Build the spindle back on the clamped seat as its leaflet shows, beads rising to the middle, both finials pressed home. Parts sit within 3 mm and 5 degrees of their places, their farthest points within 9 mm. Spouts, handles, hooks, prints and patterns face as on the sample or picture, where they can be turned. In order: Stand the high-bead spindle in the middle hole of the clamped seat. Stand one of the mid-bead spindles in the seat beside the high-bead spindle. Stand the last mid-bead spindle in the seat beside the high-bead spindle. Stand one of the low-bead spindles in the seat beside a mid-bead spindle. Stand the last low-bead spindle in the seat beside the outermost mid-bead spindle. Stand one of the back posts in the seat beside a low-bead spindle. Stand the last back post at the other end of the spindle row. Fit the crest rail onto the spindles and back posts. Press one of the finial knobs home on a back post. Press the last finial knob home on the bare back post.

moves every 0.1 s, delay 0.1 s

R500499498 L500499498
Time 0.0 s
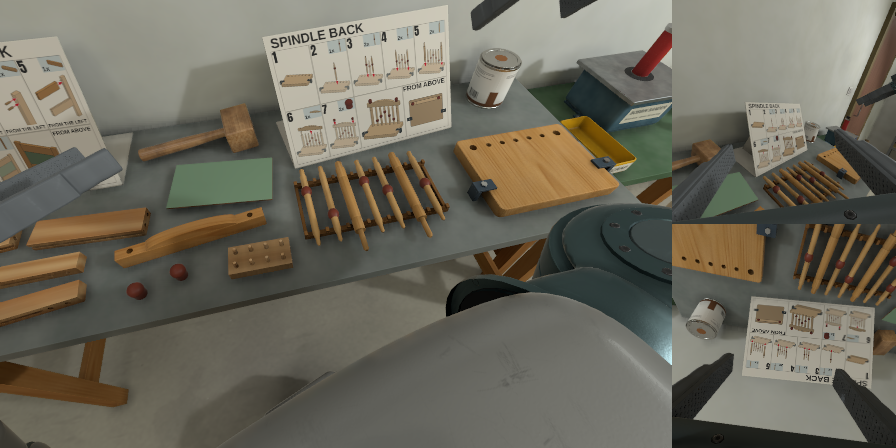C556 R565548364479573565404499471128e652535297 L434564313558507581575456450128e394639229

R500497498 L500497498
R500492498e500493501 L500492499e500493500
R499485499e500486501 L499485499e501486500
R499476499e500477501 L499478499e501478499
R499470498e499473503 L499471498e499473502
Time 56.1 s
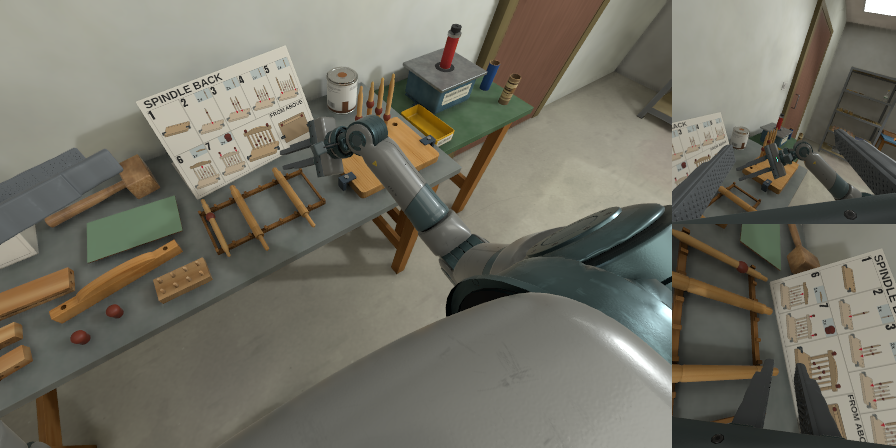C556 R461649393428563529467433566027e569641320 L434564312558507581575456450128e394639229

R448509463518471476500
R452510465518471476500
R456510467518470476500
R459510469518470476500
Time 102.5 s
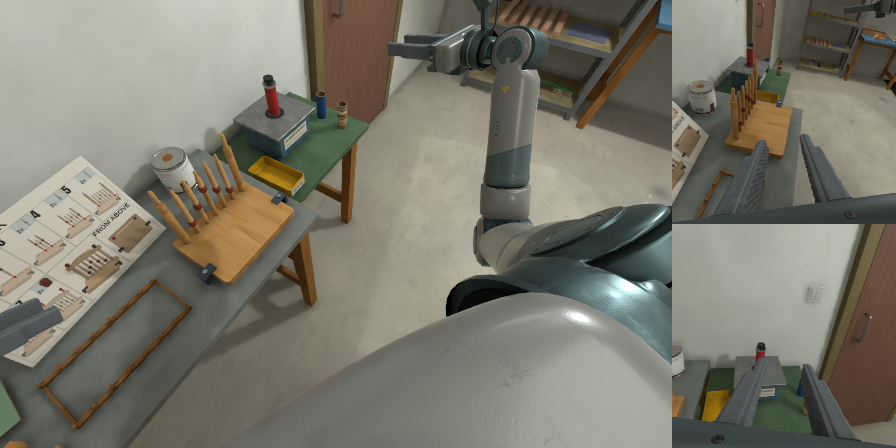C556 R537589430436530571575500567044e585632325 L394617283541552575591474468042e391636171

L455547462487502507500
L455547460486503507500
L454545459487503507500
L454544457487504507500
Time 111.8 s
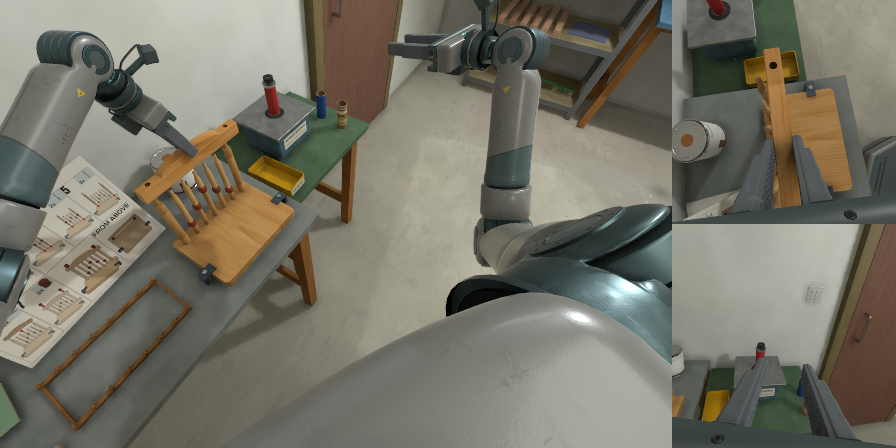C556 R537589429436530571575500567044e585632324 L418627383518594529584500446022e392587283

hold
hold
L499499497
L498499497
hold
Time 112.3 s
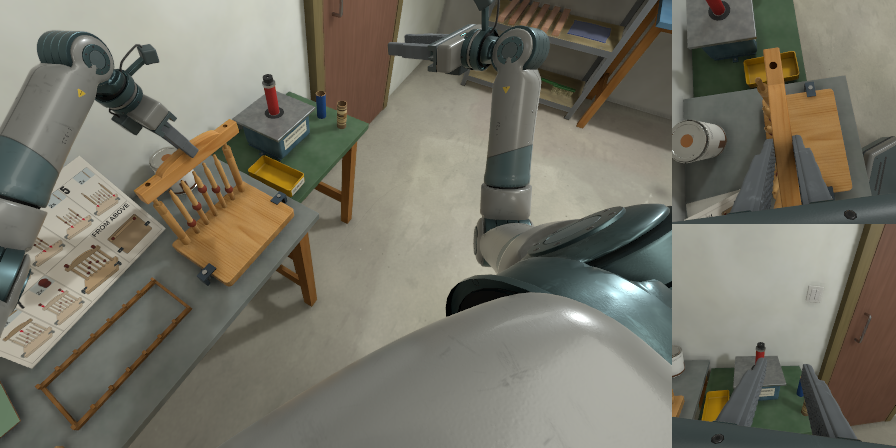C556 R537589429436530571575500567044e585632324 L417627383518594529584500446022e392587283

hold
hold
L497498500
L493499503
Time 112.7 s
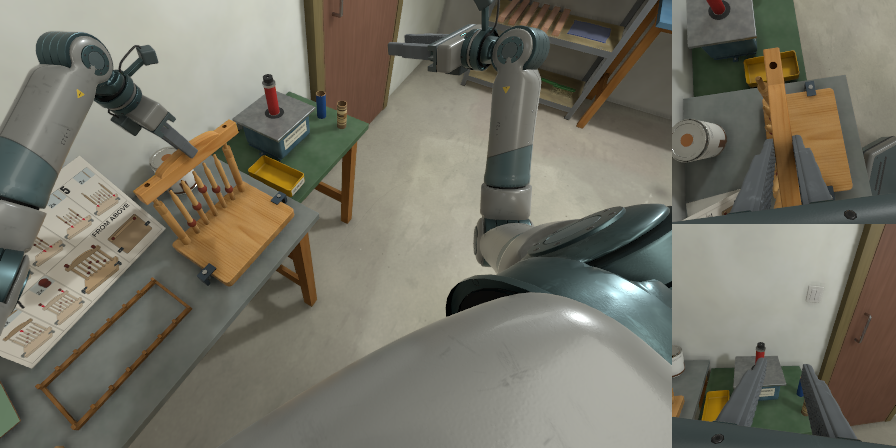C556 R537590429436530571575500567044e585632324 L417627383518594529584500446022e392587283

L488499507
L485500509500499500500
L486499509
L488499507
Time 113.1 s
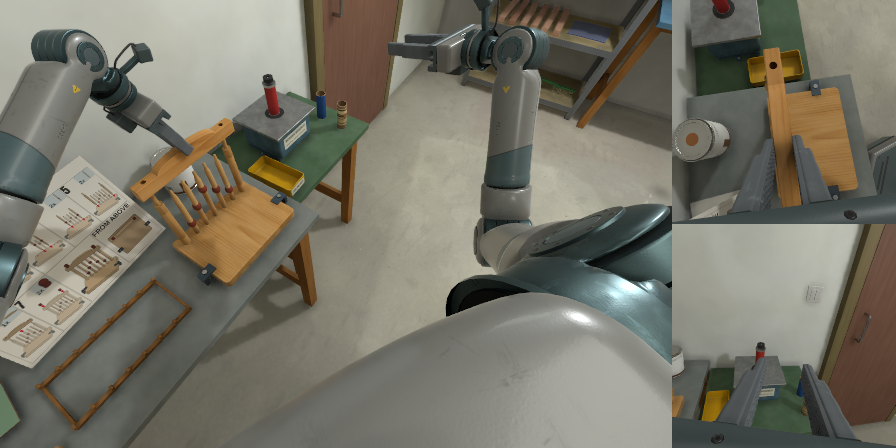C556 R537590429436530571575500567044e585632324 L413627386518594528584500446022e393585284

L492501503501499500500
L496503501
L498505499
L499507498
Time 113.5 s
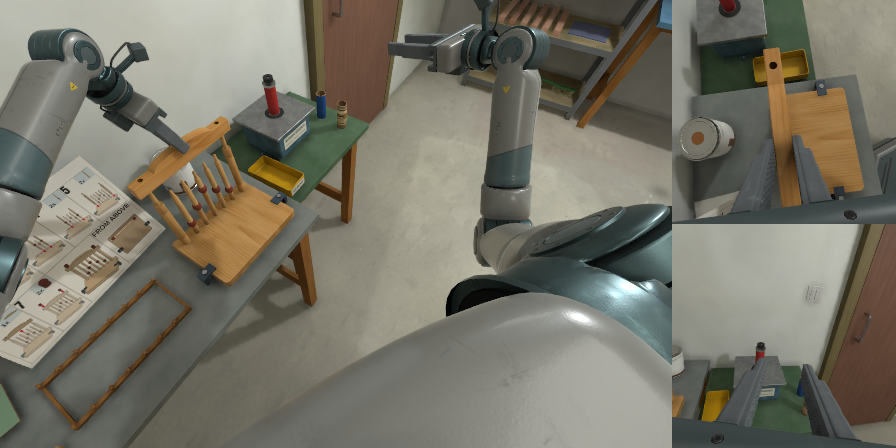C556 R537589429436530571575500567044e585632324 L411628388518594529585500447022e393584285

L500509498
L500511497
hold
L499505498
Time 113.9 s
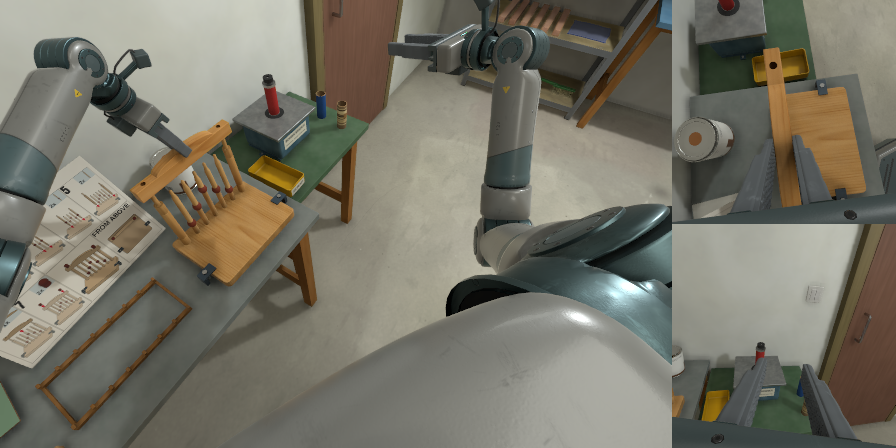C556 R537589429436530571575500567044e585632324 L411632388518594530585501447022e393586284

L500502498499500500500
hold
hold
hold
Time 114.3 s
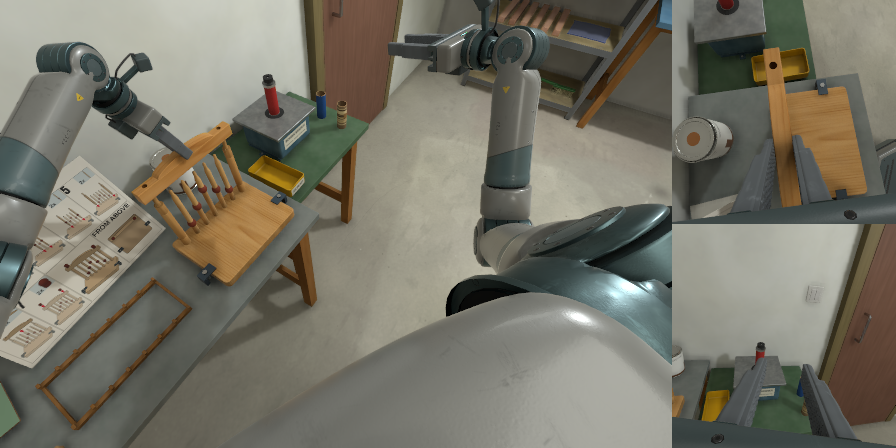C556 R537590429436530571575500567044e585632324 L411632388519594529584500447022e393586284

L500502498
L500505498
L500510497499501500500
L500514497
L500515497
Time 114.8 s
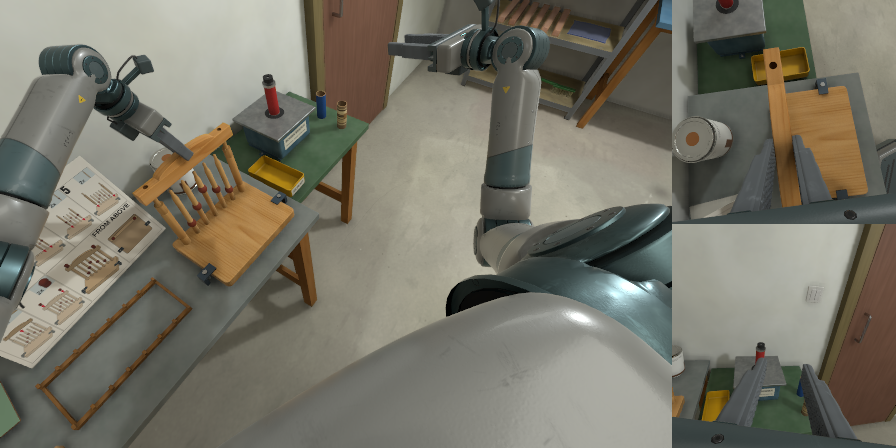C556 R537589429436530571575500567044e585632324 L411634388519594530584500446022e393587284

L500515498
L500513498
L500512498
L500513497
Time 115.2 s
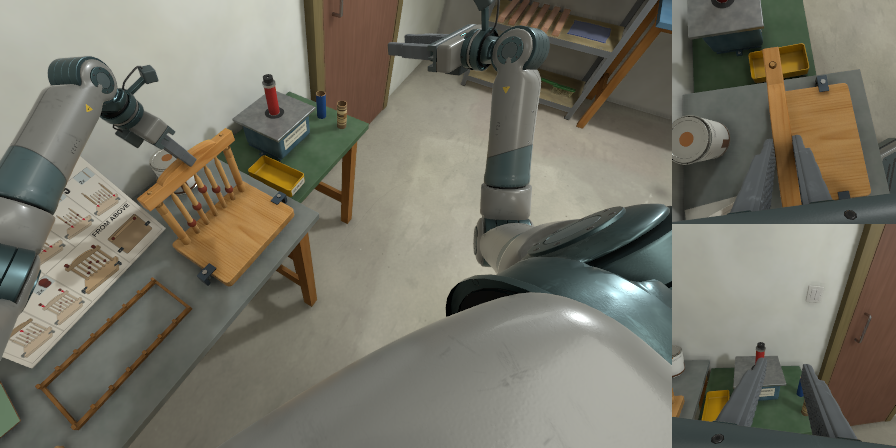C556 R537589429436530571575500567044e585632324 L411640388519594529584500446022e394589283

L500514497
L500516497
L499521497
L499522497499500500500
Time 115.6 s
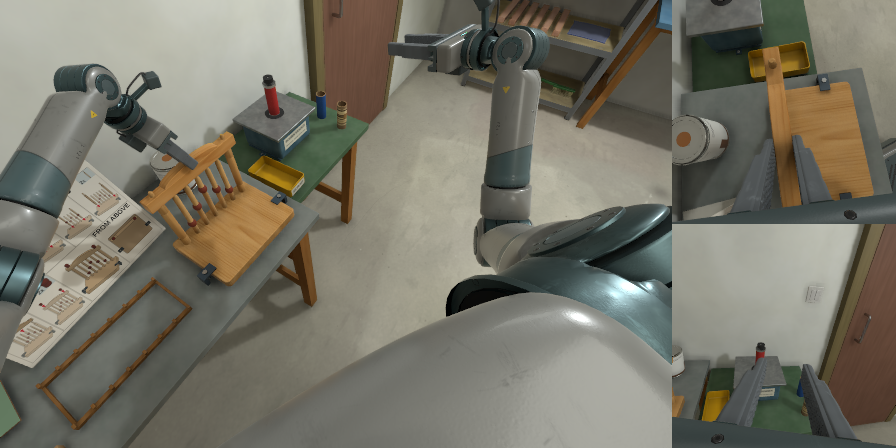C556 R537589430436530571575500567044e584632325 L411641388519594530584500446022e394590284

hold
hold
hold
hold
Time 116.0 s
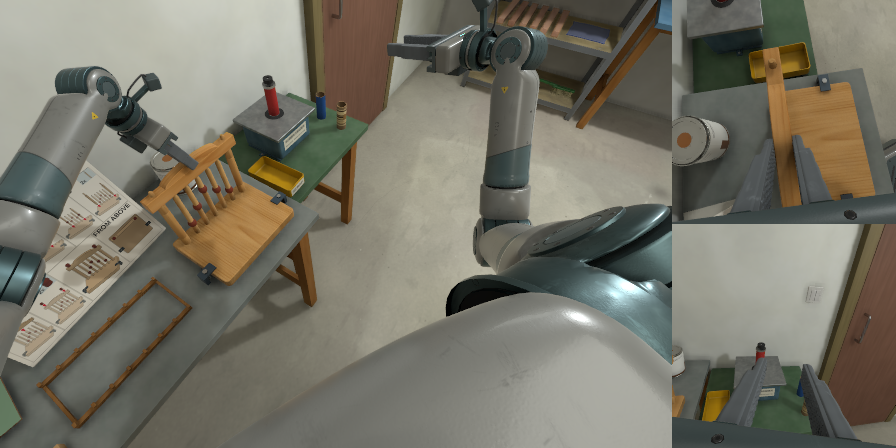C556 R537590430436530571575500567044e584632326 L410641389519593531584501446022e394590285

hold
L497521498
L495521500
L496521501
L498521501
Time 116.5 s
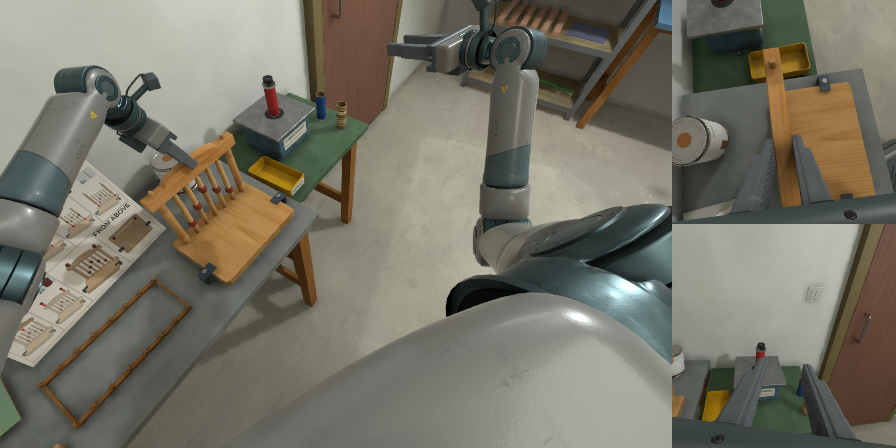C556 R537589430436530571575500567044e584632326 L410641390520593530584500446022e394589286

L501521500
L503521498
L505521497
L505521495
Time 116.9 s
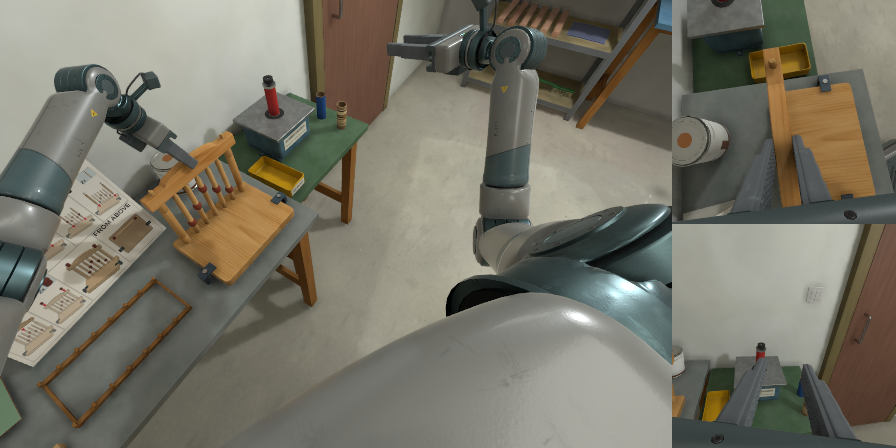C556 R537589430436530571575500567044e584632326 L410641390519593530584500446022e395589286

L504521493
L503521492
L500521492
L498521492e504512497
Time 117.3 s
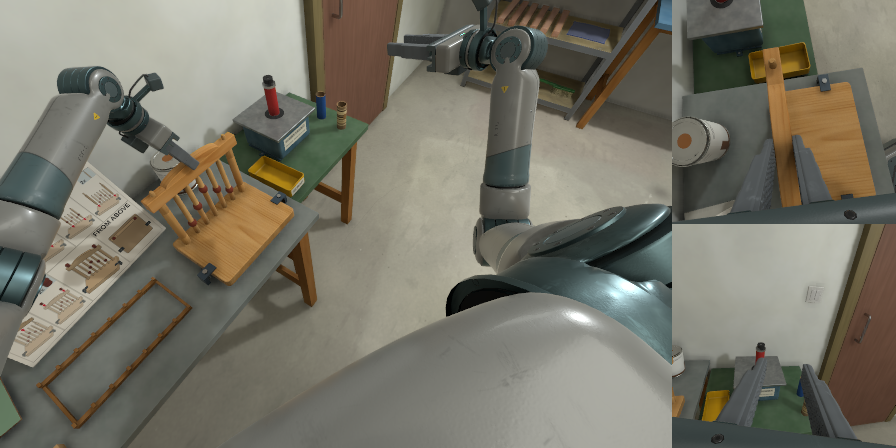C556 R537589430436530571575500567044e584632326 L411641389518593531584502445022e393591284

L496521494
L495521495
L494521498
L494521499
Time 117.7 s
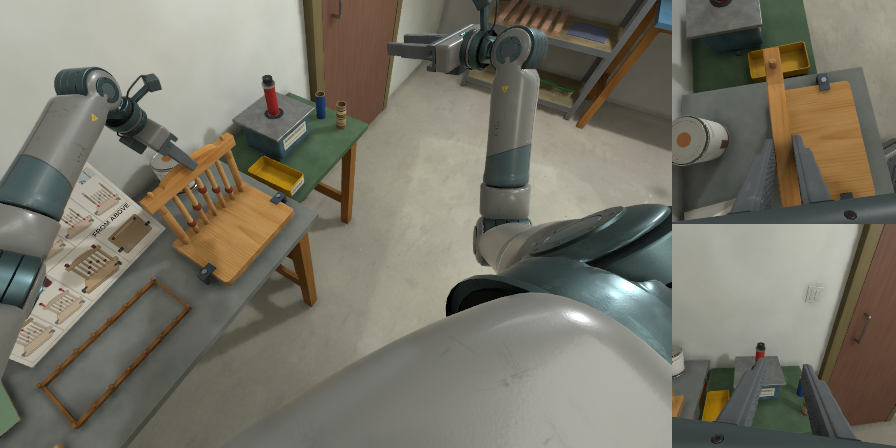C556 R537589430436530571575500567044e584632326 L410641388519593530584501445022e393591284

L497521499
L500520499
hold
hold
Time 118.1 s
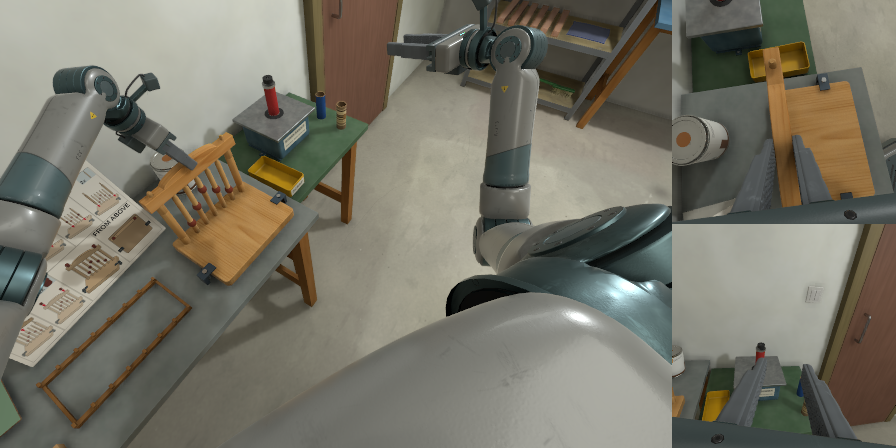C556 R537589430436530571575500567044e584632326 L410641389519593530584500445022e394591285

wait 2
L499510498499500500500
L499501498500500500512
L499499498
hold
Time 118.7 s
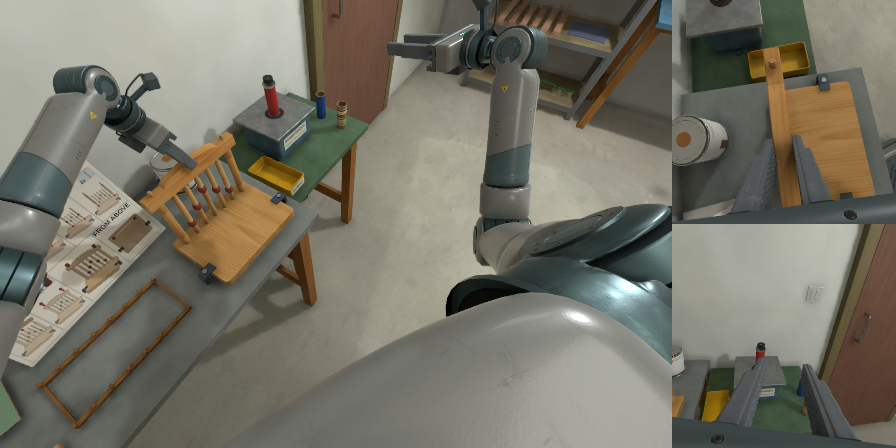C556 R537589430436530571575500567044e584632325 L410642388519594529584500445034e394591283

L500492497
L501493495
L500491496
L500487498
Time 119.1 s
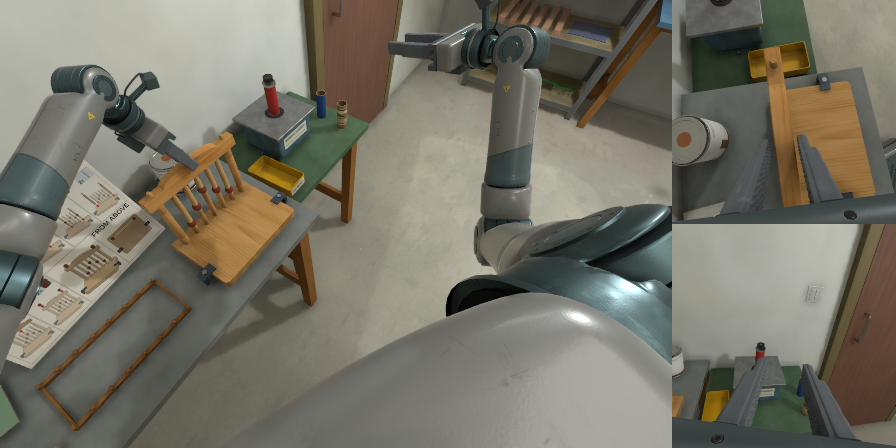C556 R537589429436530571575500567044e585632325 L411640387519593530584500445034e393591282

L499483500
L500482500500500500466
L504486504501500499500
L509492511502500499500
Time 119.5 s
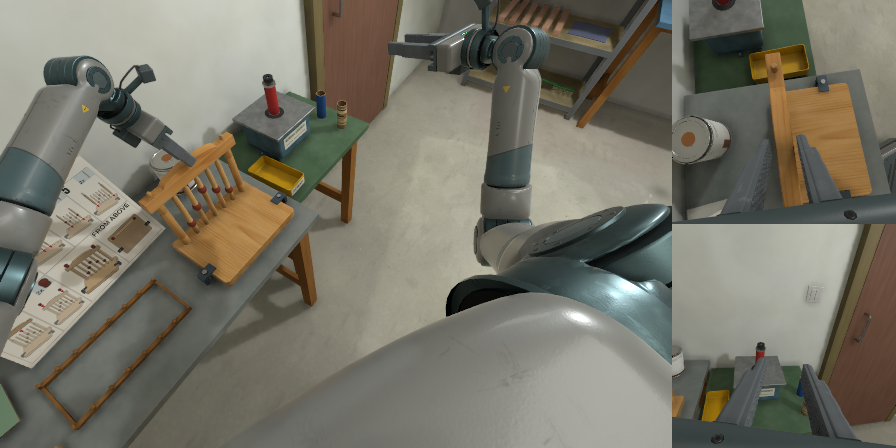C556 R537589429436530571575500567044e585632324 L411636387519593530584500445004e393588283

L518497524504500497500
L525498537506500496500
L530500545507500495500
L531502546507499495500
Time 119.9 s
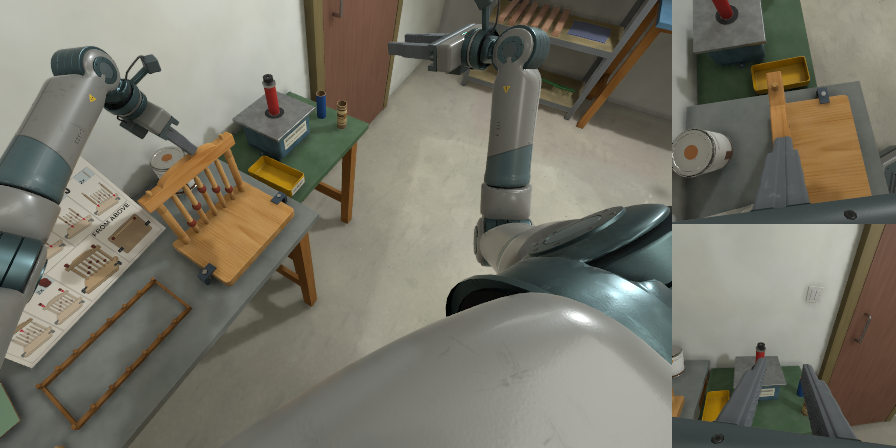C556 R538589429436530571575500567044e585632325 L418634398523591535584499445000e401584290

L523508532506499497500
L512512517
L503514504
L500512499
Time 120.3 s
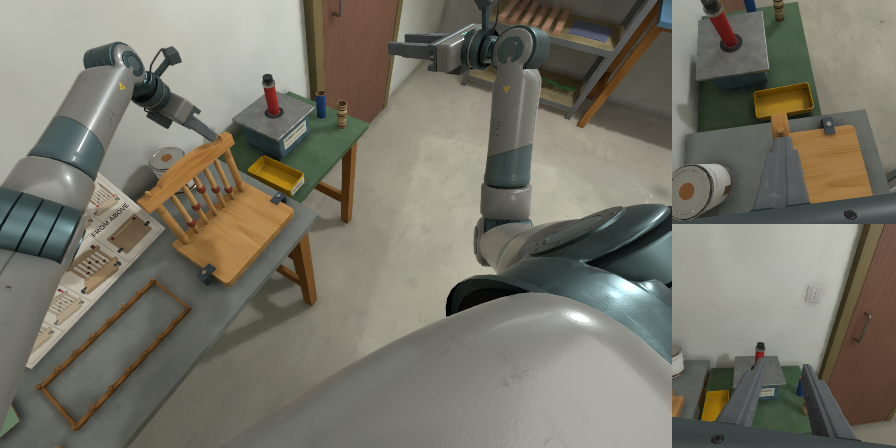C556 R537589429436530571575500567044e585632324 L423637407525589539584500446000e410581295

L499511498
L500511497
L500514497
L499517496
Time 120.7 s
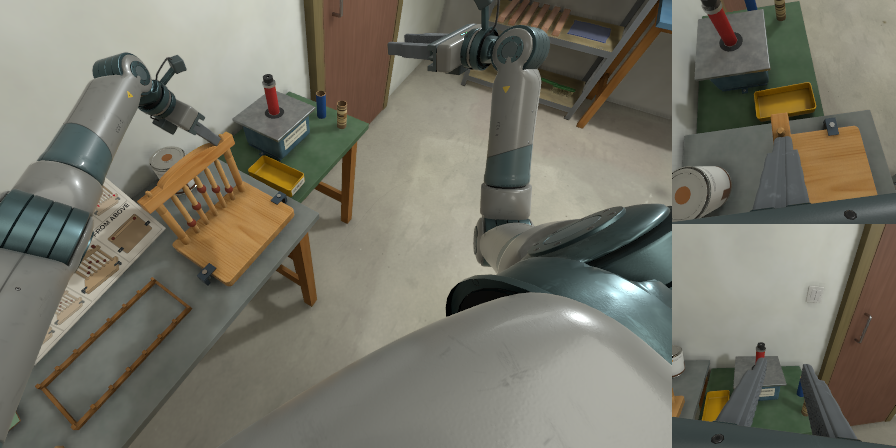C556 R537589429436530571575500567044e585632325 L424640407525588540584500446000e410582295

L498523495
L498528495
L496529496
L494529497
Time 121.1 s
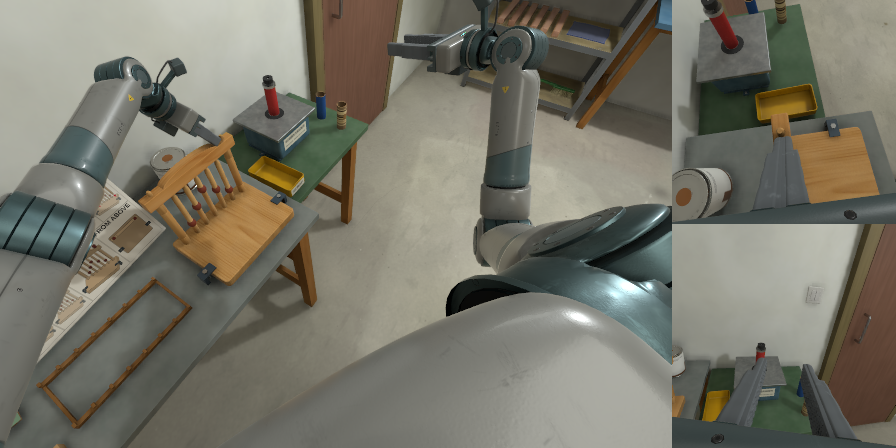C556 R537589430436530571575500567044e584632326 L423641409526587542584501446000e410583297

L494528497
L495527496
L499527493
L502527491
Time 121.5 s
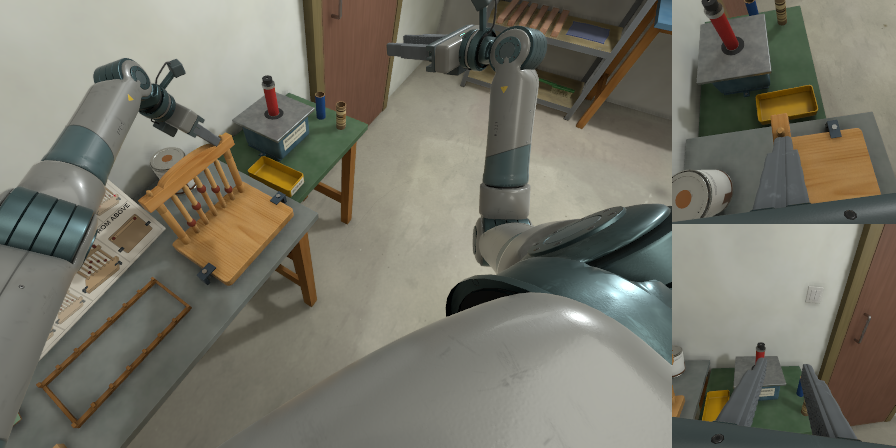C556 R537589430436530571575500567044e583632327 L422641410526587542584501445000e411582298

L503527490
L501527491
L496527494
L493527496
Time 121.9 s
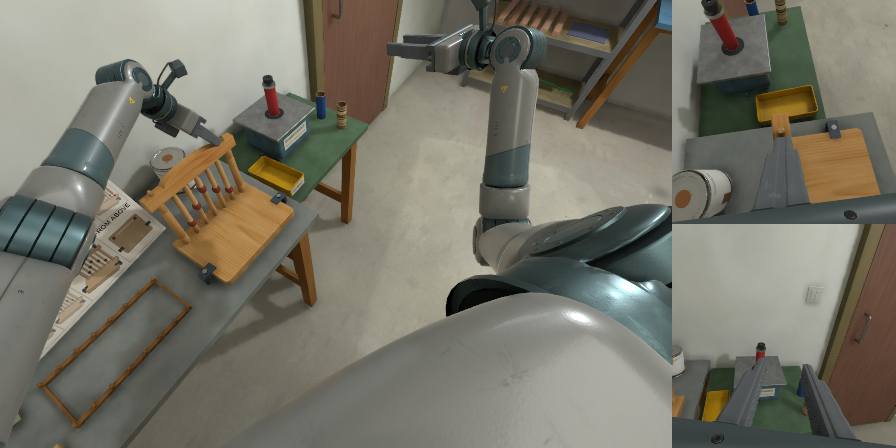C556 R537589430436530571575500567044e584632326 L424641409526587543584502446000e410584296

L492527497
L493527496
L497527494
L502527491
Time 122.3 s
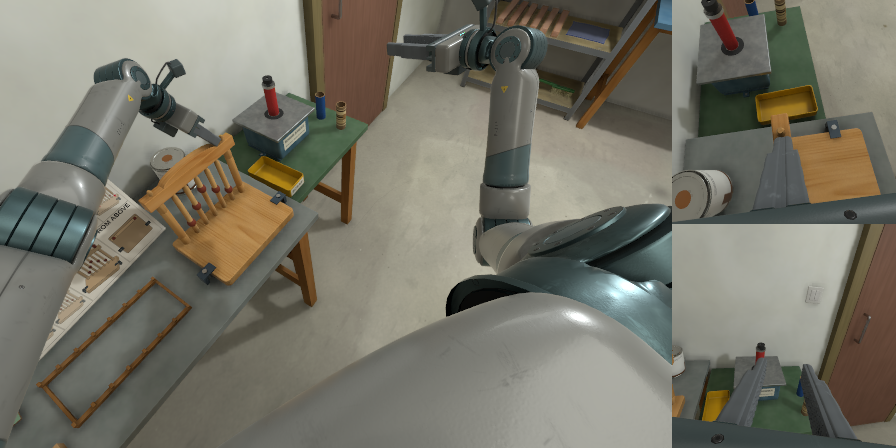C556 R537589430436530571575500567044e583632327 L422641410526587542584501445000e411582298

hold
hold
L498527493
L497527494
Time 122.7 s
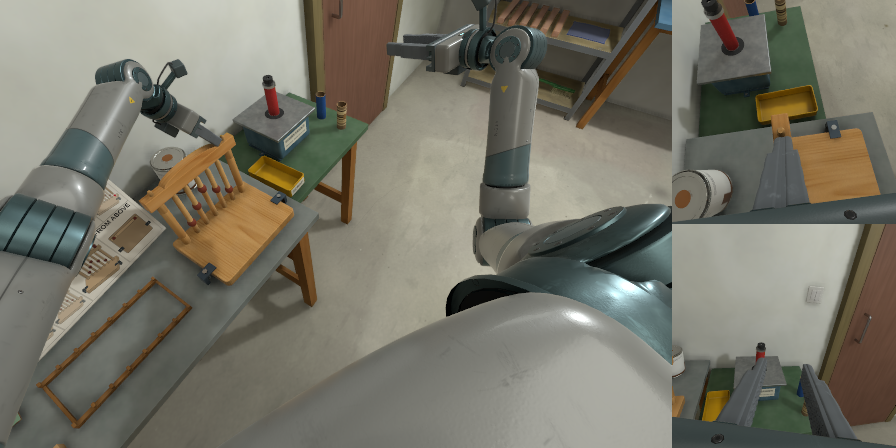C556 R537589430436530571575500567044e584632326 L424641409526587543584502446000e410584296

hold
L496527494
hold
hold
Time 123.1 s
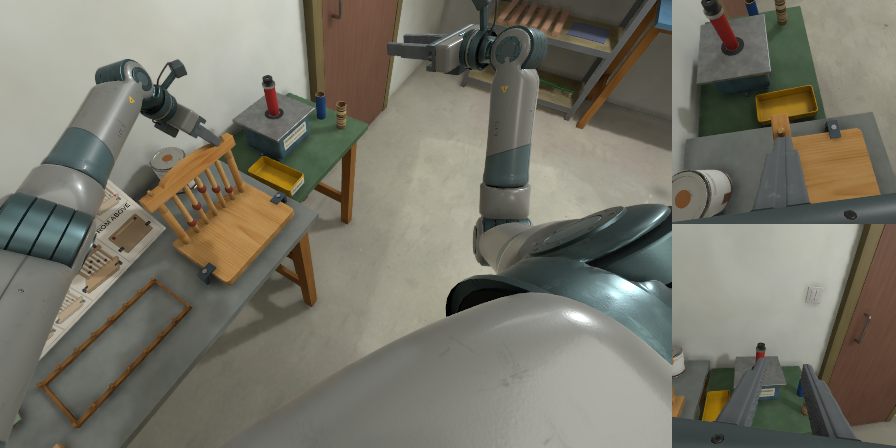C556 R537589430436530571575500567044e584632327 L423641410526587542584502446000e410583297

L498519496498500500500
L499511497500500500500
L500505498e501507498
L500498498
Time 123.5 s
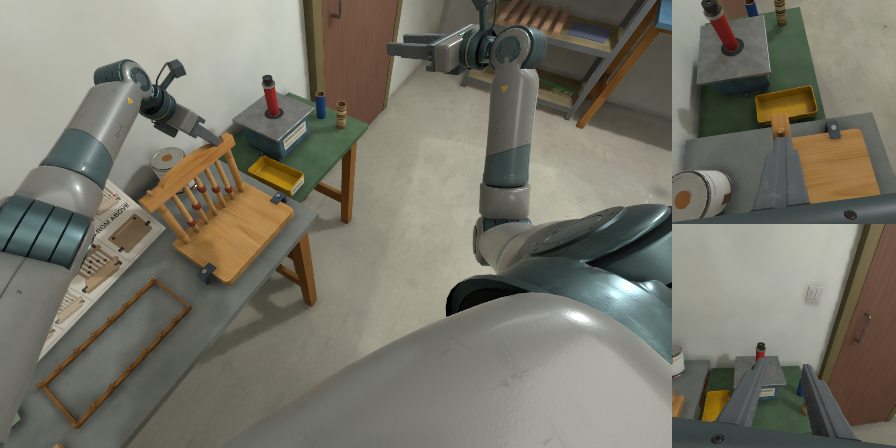C556 R537589430436530571575500567044e584632326 L423641409526586543584502445000e409584295

L500490498
L500480497
L499461493500499500500
L496447486500498499540
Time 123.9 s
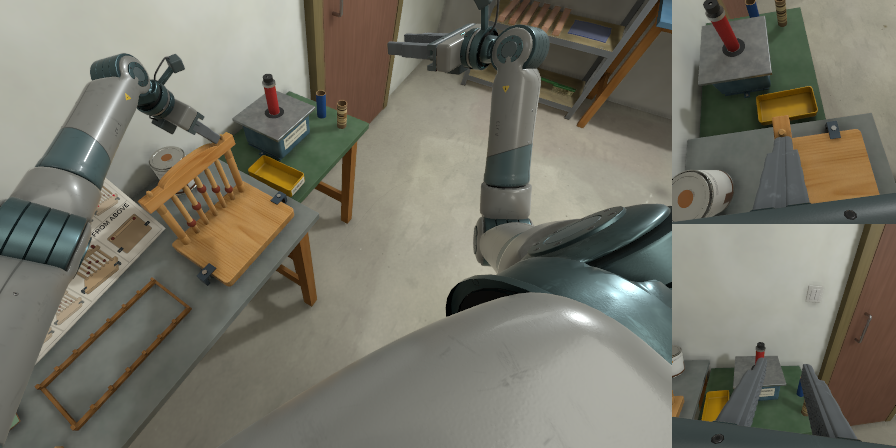C556 R537589429436530571575500567044e585632324 L424636407526587542584501446000e408583293

L489445471499495498540
L482450457498492496533e460507476
L475460445497489495500
L472467438496488494500
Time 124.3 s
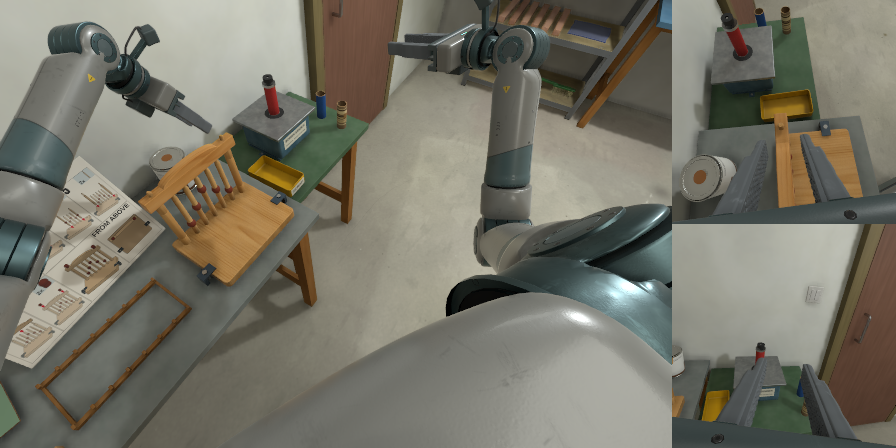C556 R537589429436530571575500567044e585632324 L419619397525587543588498453042e395585286

L472472434496488494500
L472475433496488493500
L474479431497488493500
L474483431498489493500e465520453
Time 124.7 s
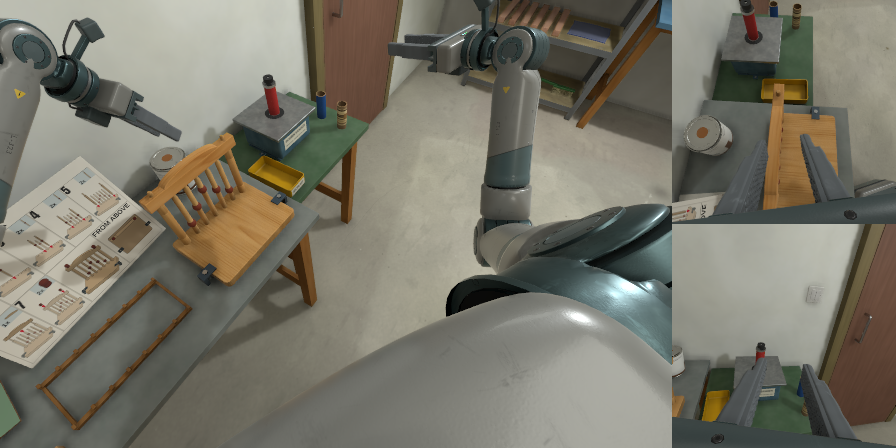C556 R537590429436530571575500567044e585632324 L410611376525586544593491466042e380591271

L475488429498489492500e468523450
L475492428499490492500e471524446
L476496428499490492500
L477499428500491493500
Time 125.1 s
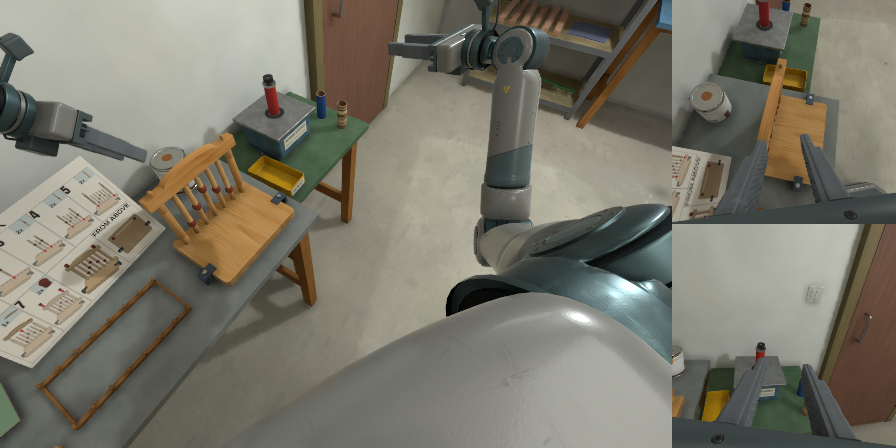C556 R538589429436530571574500567044e585632325 L402607353526585547596483477042e370599254

L478502428500491493500
L479504427501491493500
L479507428501490493500
L479509428501490493500e486518422
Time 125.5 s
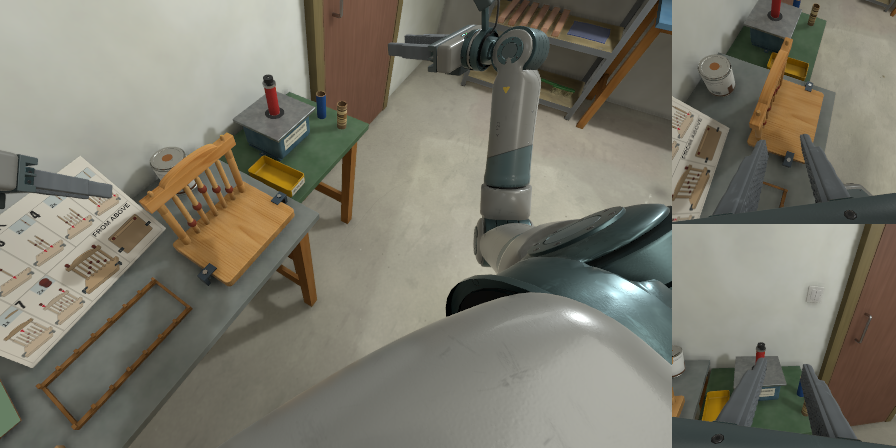C556 R538590429436530571574500567044e585632325 L395608331527582551596476488042e362605231

L479512428501490493500e491516419
L479514429501490493500
L479516430501490494500
L479517430501490495500
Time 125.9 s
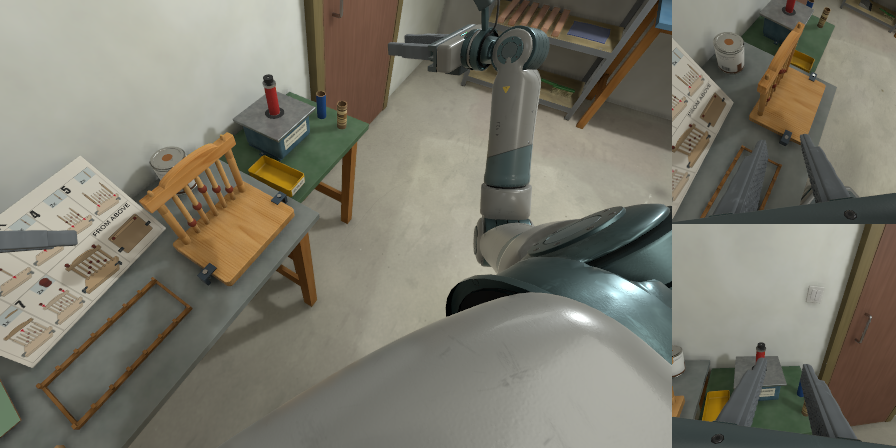C556 R538589430436530571574500567044e585632325 L388612308526579555595469498042e360609203

L480518434501490496500
L482518438501490496500e508486410
L483518442500491496500e513485417
L483519445500491497500e523498429
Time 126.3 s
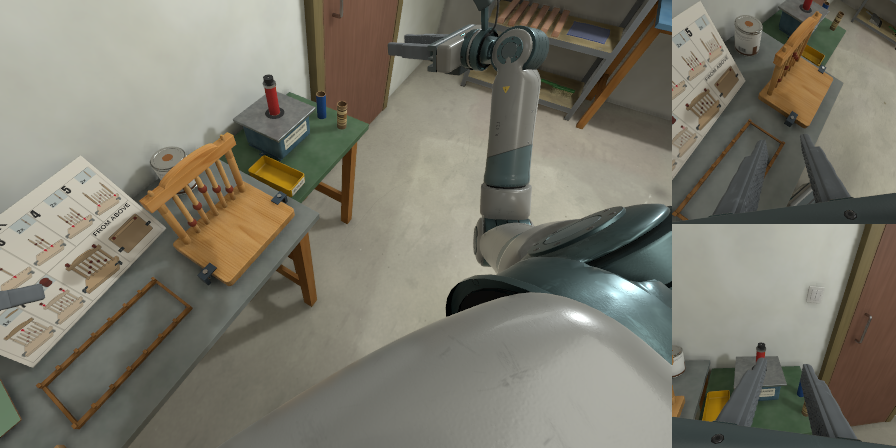C556 R537589430436530571574500567044e585632325 L382618288524577559593465509042e362607173

L483520446500491497500e533510439
L483522445499490498500e540516443
L481524443499489498500
L480526440498487498500
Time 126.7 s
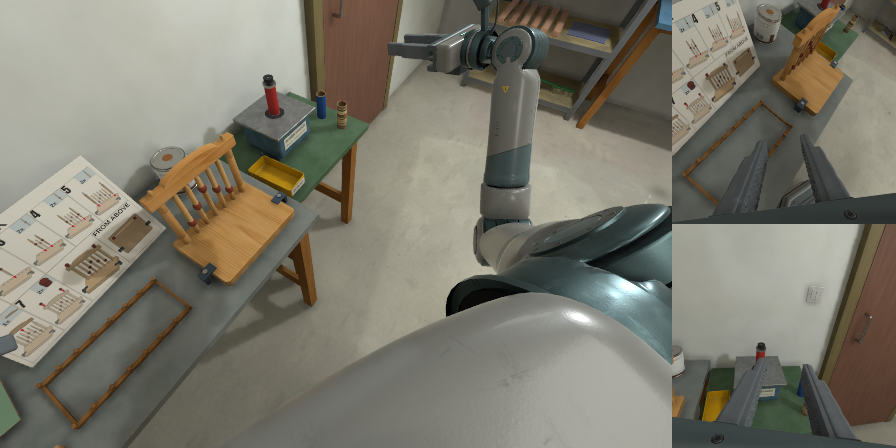C556 R537589430436530571574500567044e585632325 L376625270519576562590462519042e374610152

L478529438498486498500
L477531436497485499500
L476534435496484499500
L475535435495483499500
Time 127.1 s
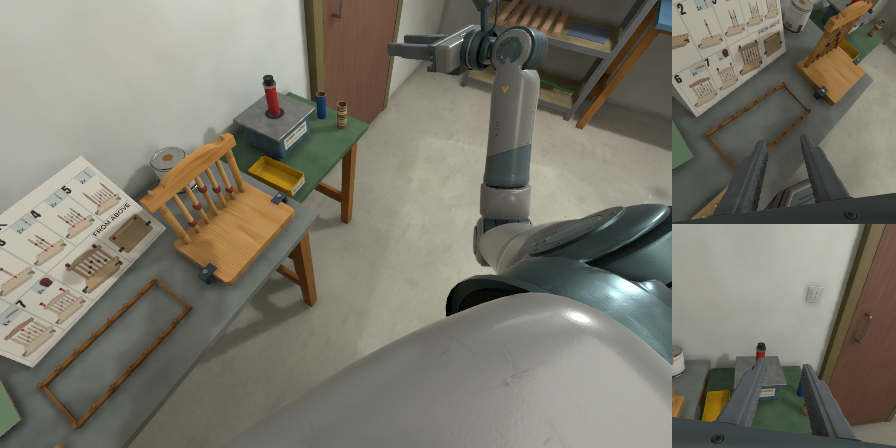C556 R537589430436530571574500567044e585632326 L369635250511577563585460534042e393615136

L474537435494482500500
L473538436493482500500
L472539437493481500500
L471540438492479500500
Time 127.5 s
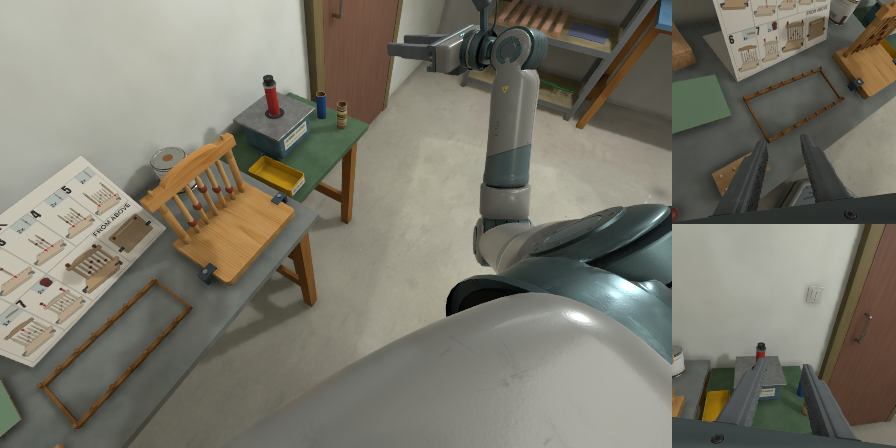C556 R537590430436530571575500567044e585632326 L358648227498581558575463555042e410617126

L470541438491478501500
L470542438489477501500
L469542438488476501500
L468543440487474501500
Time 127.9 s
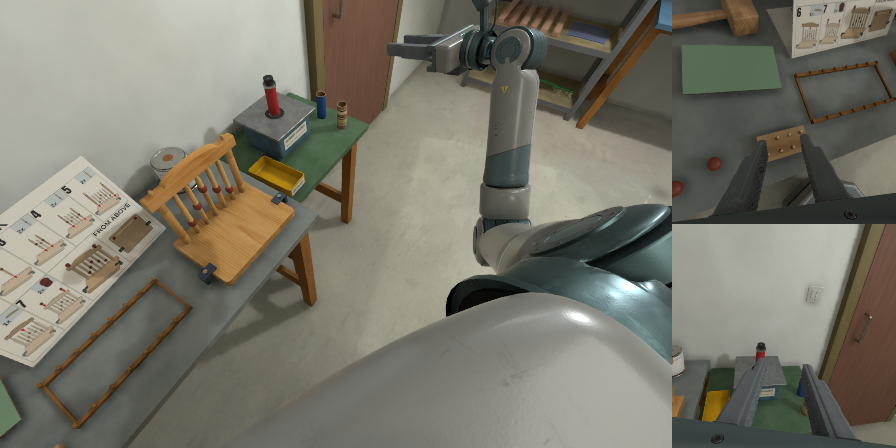C556 R537590430436530571575500567044e585632326 L349660210485586548561470573042e422619122

L467544440486472502500
L465545441485471502500
L465545442484469502500
L467541448484470502500
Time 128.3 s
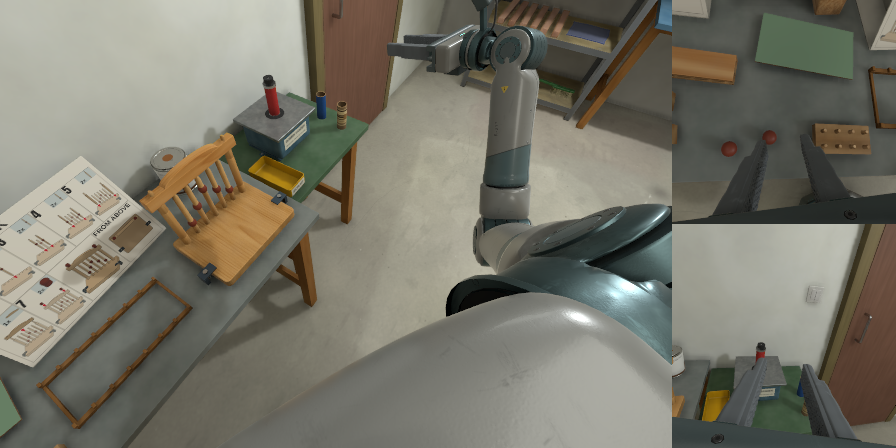C556 R537590430436530571575500567044e585632326 L338674191472592527535484592042e426622124

L471536455485473501500
L478528466488478501500
L485520476491484501500
L492511486
